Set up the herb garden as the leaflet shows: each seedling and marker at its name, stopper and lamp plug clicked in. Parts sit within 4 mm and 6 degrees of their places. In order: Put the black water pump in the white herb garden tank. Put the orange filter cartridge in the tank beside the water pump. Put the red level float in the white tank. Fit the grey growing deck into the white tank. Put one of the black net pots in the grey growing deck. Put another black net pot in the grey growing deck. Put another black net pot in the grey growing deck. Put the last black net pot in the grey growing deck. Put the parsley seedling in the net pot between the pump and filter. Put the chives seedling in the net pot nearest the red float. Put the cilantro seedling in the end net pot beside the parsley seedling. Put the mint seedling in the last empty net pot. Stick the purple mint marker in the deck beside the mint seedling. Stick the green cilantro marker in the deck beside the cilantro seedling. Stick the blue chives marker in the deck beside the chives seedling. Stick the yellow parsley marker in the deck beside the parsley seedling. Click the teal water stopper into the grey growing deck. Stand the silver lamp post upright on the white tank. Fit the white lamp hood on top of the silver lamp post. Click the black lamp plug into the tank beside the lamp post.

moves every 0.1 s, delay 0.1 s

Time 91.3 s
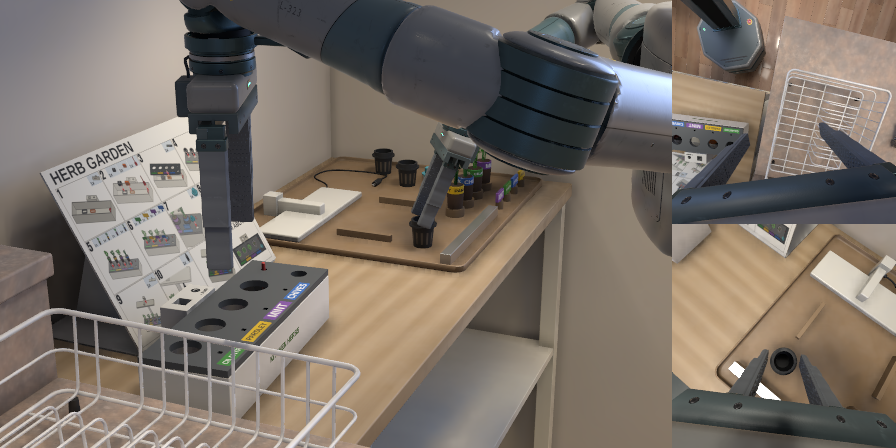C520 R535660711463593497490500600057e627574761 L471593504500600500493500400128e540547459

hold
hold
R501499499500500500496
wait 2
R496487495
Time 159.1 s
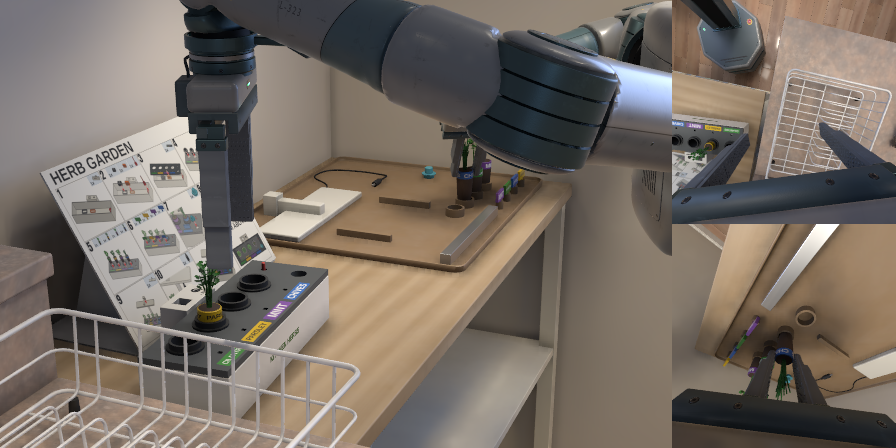C520 R561653767495583556401500490032e644583758 L471593504500600500493500400128e540547459

R462480439500499500500
R456485430
R454488426500499499500
R454488424500499500497e389471489
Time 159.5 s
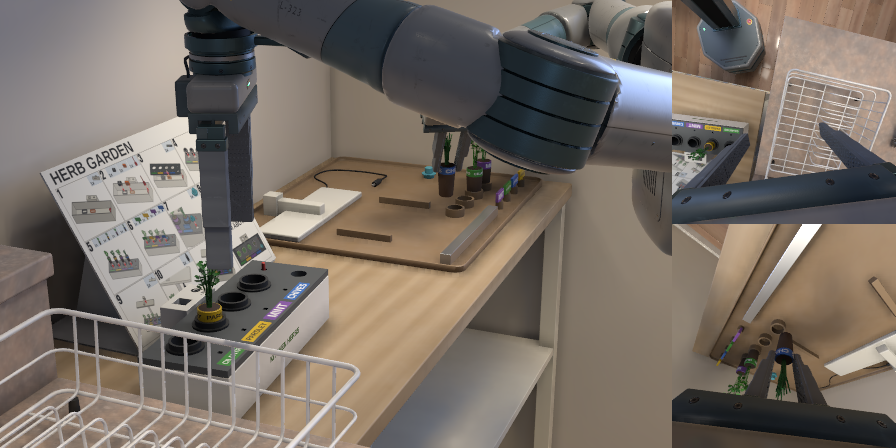C520 R549646748494583556401500489032e624577761 L471593504500600500493500400128e540547459

R454488424499499500500e390472479
R454488424499499500500e391473468
R454488424499499500500e397477461
R454489423e401478452
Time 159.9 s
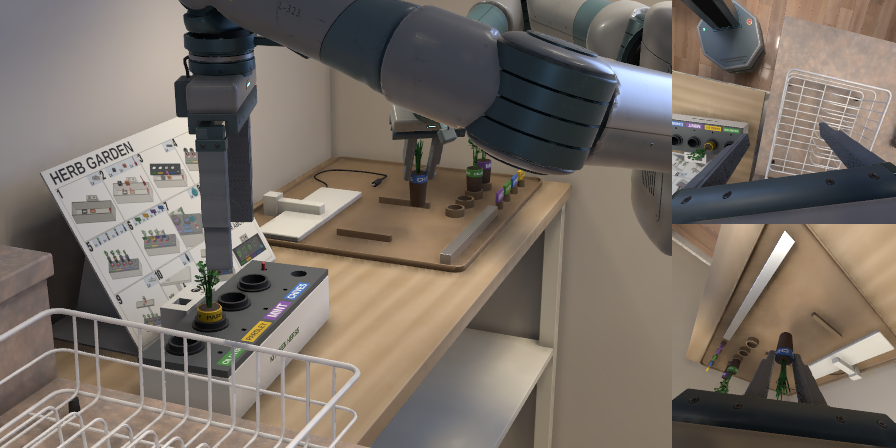C520 R535643726493583556401500488032e588568756 L471593504500600500493500400128e540547459

R454488423499498500500e407473442
R454489423e414471435
R454488424e423464429
R454489425e432471427
